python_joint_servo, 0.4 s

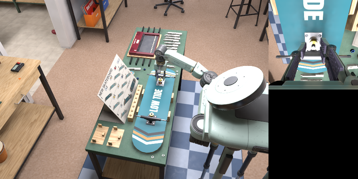R joints 99 104 -78 80 -78 104 -105, 534 -477 122, 0 -1 -100, 100 -1 0, 37. Torso joints 600. Base. Camera 336 786 1346, 21 -66 -72, -97 -24 -7
arm.servo_j([1.721, 1.816, -1.361, 1.398, -1.364, 1.811, -1.836])
arm.gripper.move(0.037)
torso.move(0.600)
base.move(0.000, 0.000, 0.000)

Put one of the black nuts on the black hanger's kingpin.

arm.servo_j([1.611, 1.869, -1.360, 1.289, -1.339, 1.846, -1.746])
arm.gripper.move(0.027)
